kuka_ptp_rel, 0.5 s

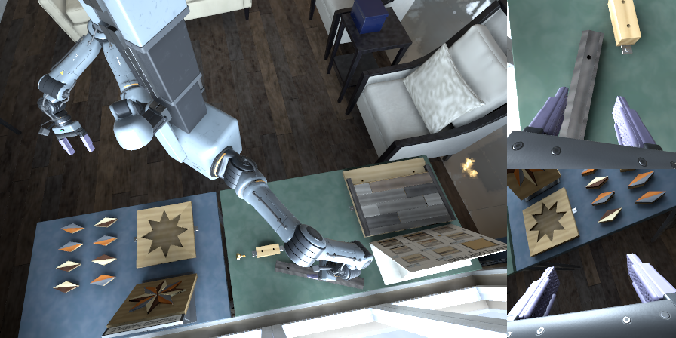R joints 49 134 -50 131 -40 44 -89, 292 -435 341, 35 45 -82, 56 -80 -20, 94. L joints 129 61 106 84 69 38 -114, 126 650 101, 21 -45 -87, -91 -41 0, 63. Torso joints 433. Base. Camera 310 521 1331, -32 -25 -91, -56 83 -4

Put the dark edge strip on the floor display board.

R: PTP_REL {A1 0.19, A2 0.13, A3 -0.22, A4 0.31, A5 0.06, A6 -0.07, A7 0.08}
L: PTP_REL {A1 0.11, A2 0.16, A3 -0.29, A4 -0.30, A5 0.18, A6 0.12, A7 0.10}
SET_base({forward -4.9, left 5.9, turn_left -1.48})
